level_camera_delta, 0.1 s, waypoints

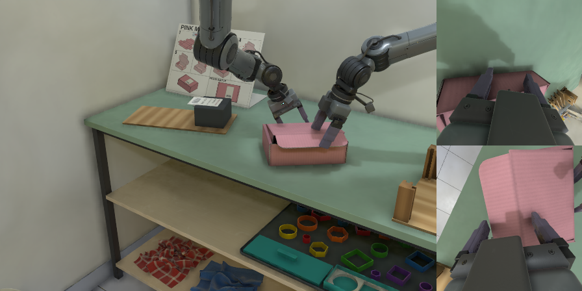R 292 575 1236, -35 93 9, -5 -11 99, 94. L 251 632 1426, 47 88 2, 88 -47 4, 68. Base. Camera 686, -1 44 90, 100 2 0

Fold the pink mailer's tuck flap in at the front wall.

R501511497510500501500 L500499499500498500500 B500500500
